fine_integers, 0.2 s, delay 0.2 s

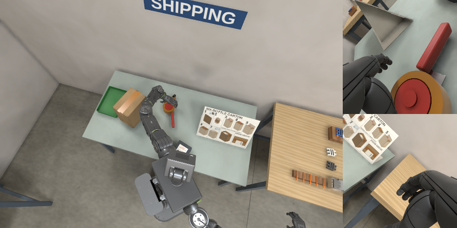R 542 -469 1078, 6 15 -99, 60 78 15, 53, tips 12 7 105, 18 72 106, 3 72 105, -10 72 102, -23 74 92. L 299 618 822, 0 0 -100, -69 72 -1, 81, tips 12 31 89, 18 -110 89, 3 -110 91, -10 -111 88, -26 -105 71. Base. Camera -21 -81 2370, 18 36 -91, 90 -44 0
54223,-46887,107767,10006,29597,2473,5289,1249,658,10467,1761,7205,10569,349,7208,10539,-1037,7208,10208,-2316,7418,9168,29937,61826,82194,-11671,29155,-82,8060,1240,3148,8871,1803,-11031,8938,326,-11037,9060,-1041,-11122,8796,-2557,-10451,7071,0,0,0

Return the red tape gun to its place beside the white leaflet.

54234,-46879,107760,10004,29599,2492,5252,1262,654,10464,1772,7233,10548,348,7216,10537,-1058,7228,10204,-2326,7445,9188,30018,61820,78540,-11663,29149,-54,8060,1238,3175,8835,1800,-11056,8894,331,-11005,9093,-1044,-11133,8789,-2572,-10478,6997,1,-10,-2
